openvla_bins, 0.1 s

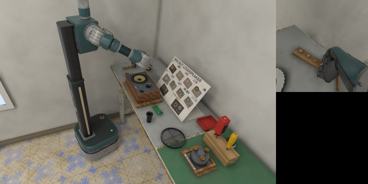R -44 -256 1753, -7 73 68, -38 -65 66, 8, tips 17 31 106, 18 64 108, 6 43 74, -10 40 66, -22 39 60. Base. Camera 898, 3 -79 -62

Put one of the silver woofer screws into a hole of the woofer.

128 128 128 128 128 128 19 128 130 128 129 126 128 128 128 128 128 128 128 128 128 128 128 128 128
